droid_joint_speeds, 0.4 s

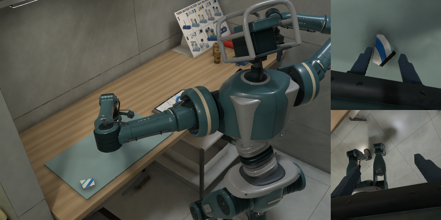R joints 147 65 -114 129 -55 99 -119, 293 -253 265, 0 0 -100, 0 -100 0, 110. L joints 67 93 -78 109 -92 80 -106, 341 476 37, 0 0 -100, -84 54 0, 55. Torso joints 363. Base. Camera -832 646 1033, 76 -27 -59, -37 -93 -6

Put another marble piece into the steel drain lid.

[0.00, 0.00, 0.00, 0.00, 0.00, 0.00, 0.00, 0.00, -0.03, -0.01, -0.02, -0.02, -0.02, -0.05, 0.00, 0.50, 0.000, 0.000, 0.000, 0.000]
